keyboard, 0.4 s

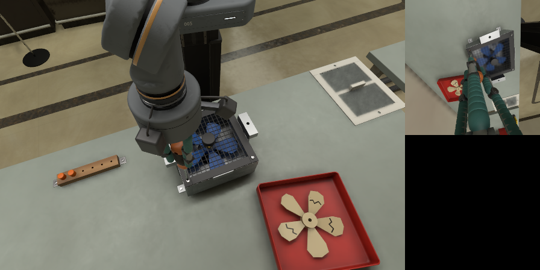R -63 435 206, 0 100 0, -68 0 74, 31. Base. Camera 687, -4 86 50, 100 4 0

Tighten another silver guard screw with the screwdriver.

> a1 s1 q51 x9
